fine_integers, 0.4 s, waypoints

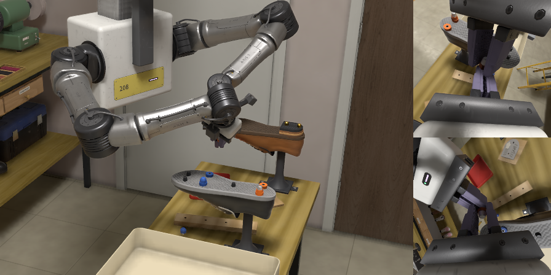R 524 -83 283, -41 40 -82, 91 18 -36, 19. L 507 -65 261, 58 -58 -58, -71 -70 0, 3. Base. Camera 1586 -1257 1004, -63 66 -42, 72 70 3
52383,-8252,28348,-17000,-18769,-386,1887,50669,-6483,26059,23183,-9635,12031,312,0,0,0

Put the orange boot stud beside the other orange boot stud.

52384,-8253,28360,-16986,-18777,-397,45,50670,-6488,26062,23180,-9696,12108,1812,18,7,4
